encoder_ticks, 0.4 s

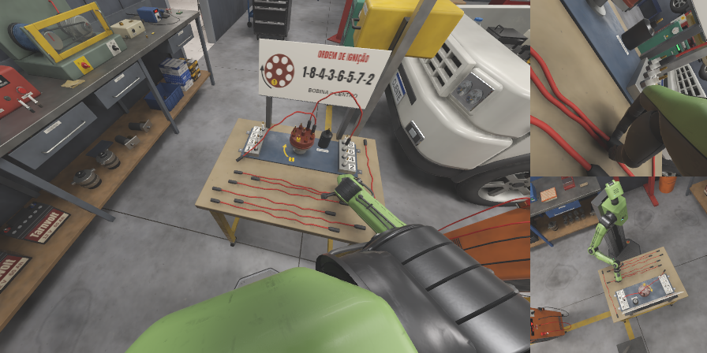R joints -18 43 106 -69 41, 367 -466 16, -17 -33 -93, 89 -46 0, 2, tips 12 33 124, 17 57 125, 6 44 65, -10 41 57. Torso joints 775. Base. Head -18 56. Camera 117 -22 698, 53 -17 -83, -31 -95 0
1847,2536,3259,1259,2513,2,12,33,124,17,57,125,6,44,65,-10,41,57,775,0,0,2048,1842,2685

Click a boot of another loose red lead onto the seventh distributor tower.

1847,2537,3258,1260,2513,0,17,57,115,20,36,116,6,45,63,-10,43,55,775,0,0,2048,1843,2685
